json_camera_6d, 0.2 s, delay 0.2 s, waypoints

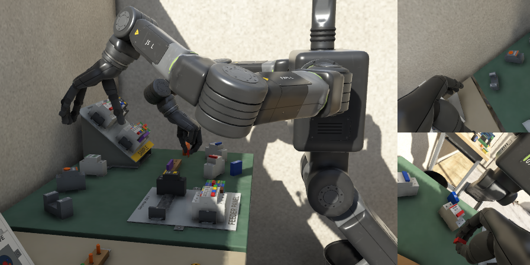R -32 57 1308, -1 97 24, 98 5 -18, 4, tips 15 36 124, 24 54 126, 6 56 125, -10 42 56, -22 42 51. L -230 -31 869, -1 97 23, 99 4 -16, 96, tips 15 12 123, 21 -106 124, 4 -106 125, -13 -107 122, -28 -104 102. Base. Camera 458, 1 -97 -23
{"right": {"position": [-0.032, 0.057, 1.308], "rotation": [0.190, -0.236, 0.953, 0.982, 0.054, -0.182], "gripper": 0.004, "thumb": [0.015, 0.036, 0.124], "index": [0.024, 0.054, 0.126], "middle": [0.006, 0.056, 0.125], "ring": [-0.010, 0.042, 0.056], "little": [-0.022, 0.042, 0.051]}, "left": {"position": [-0.230, -0.031, 0.869], "rotation": [0.162, -0.228, 0.960, 0.987, 0.043, -0.157], "gripper": 0.096, "thumb": [0.015, 0.012, 0.123], "index": [0.021, -0.106, 0.124], "middle": [0.004, -0.106, 0.125], "ring": [-0.013, -0.107, 0.122], "little": [-0.028, -0.104, 0.102]}, "base": [0.000, 0.000, 0.000]}

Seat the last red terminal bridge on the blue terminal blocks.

{"right": {"position": [-0.009, 0.065, 1.249], "rotation": [0.200, -0.229, 0.952, 0.980, 0.054, -0.193], "gripper": 0.000, "thumb": [0.017, 0.050, 0.120], "index": [0.022, 0.046, 0.123], "middle": [0.005, 0.049, 0.122], "ring": [-0.011, 0.043, 0.055], "little": [-0.022, 0.042, 0.050]}, "left": {"position": [-0.230, -0.031, 0.868], "rotation": [0.162, -0.227, 0.960, 0.987, 0.045, -0.156], "gripper": 0.096, "thumb": [0.015, 0.012, 0.123], "index": [0.021, -0.106, 0.124], "middle": [0.004, -0.106, 0.125], "ring": [-0.013, -0.107, 0.122], "little": [-0.028, -0.104, 0.102]}, "base": [0.000, 0.000, 0.000]}
